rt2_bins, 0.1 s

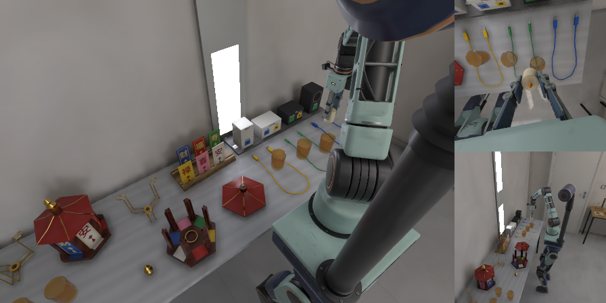R 370 -386 238, 0 -1 -100, 15 -99 1, 36. Base. Camera -113 389 873, 61 -34 -71, -54 -84 -7

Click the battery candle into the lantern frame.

0 129 148 128 128 129 130 253 128 128 128
